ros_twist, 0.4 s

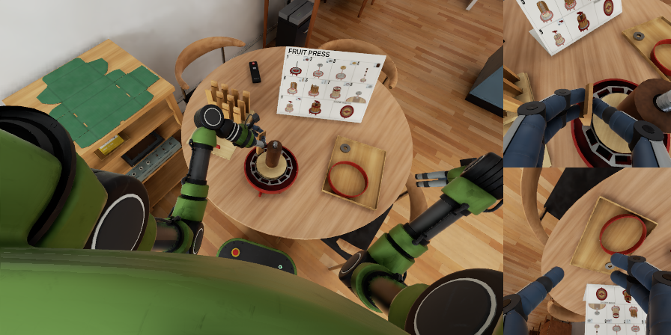R 491 -440 1000, 30 12 -95, -38 93 0, 55, tips 0 -36 145, 12 36 147, -12 35 147. L 533 115 937, 60 -37 -71, -59 -80 -8, 5, tips 0 11 144, 12 -8 145, -12 -13 146. Base. Camera 91 17 1619, 41 12 -90, 29 -96 0

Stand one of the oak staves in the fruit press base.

right_twist: {linear: {x: 0.000, y: 0.000, z: 0.000}, angular: {x: 0.00, y: 0.00, z: 0.00}}
right_gripper: {position: 0.055}
right_thumb: {thumb_x: 0.000, thumb_y: 0.000, thumb_z: 0.000}
right_index: {index_x: 0.000, index_y: 0.000, index_z: 0.000}
right_middle: {middle_x: 0.000, middle_y: 0.000, middle_z: 0.000}
left_twist: {linear: {x: 0.000, y: -0.002, z: -0.023}, angular: {x: 0.00, y: 0.00, z: 0.01}}
left_gripper: {position: 0.000}
left_thumb: {thumb_x: 0.000, thumb_y: 0.000, thumb_z: 0.000}
left_index: {index_x: 0.000, index_y: 0.000, index_z: 0.000}
left_middle: {middle_x: 0.000, middle_y: 0.000, middle_z: 0.000}
cmd_vel: {linear: {x: 0.000, y: 0.000}, angular: {z: 0.000}}
